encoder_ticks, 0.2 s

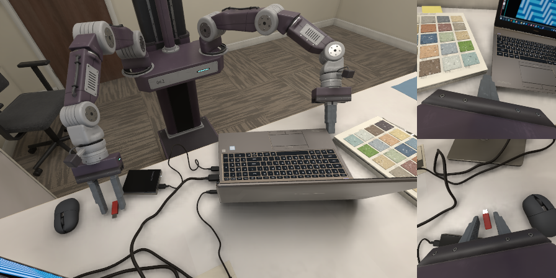R joints 21 59 62 13 31 -22, 653 -383 19, 49 -7 -87, -14 -99 0, 39. L joints 29 71 45 51 48 -86, 684 353 23, 63 -32 -71, -46 -89 -1, 0. Torso joints 498. Camera 1038 -205 555, -67 22 -71, 38 92 -8
2288,2715,2753,2193,2397,1796,39,2373,2852,2559,2631,2600,1065,0,498

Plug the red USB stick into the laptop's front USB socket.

2288,2715,2753,2193,2397,1796,1,2373,2852,2559,2631,2600,1065,0,498
